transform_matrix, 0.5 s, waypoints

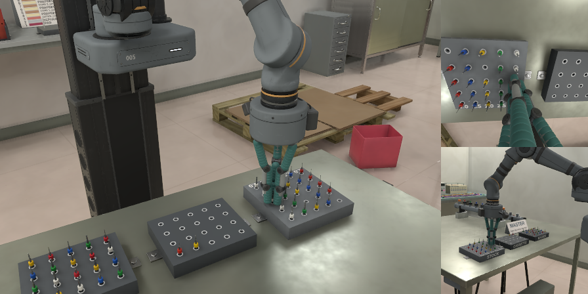R 625 46 42, -1 0 -100, 61 -79 -1, 6. Camera 1087 -406 484, -73 51 -46, 58 81 -1
matrix: 0.791 0.612 -0.005 0.625 0.612 -0.791 0.003 0.046 -0.002 -0.006 -1.000 0.042; gripper: 0.006

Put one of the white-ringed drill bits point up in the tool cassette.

matrix: 0.790 0.613 -0.005 0.626 0.613 -0.790 0.003 0.037 -0.002 -0.006 -1.000 0.085; gripper: 0.000
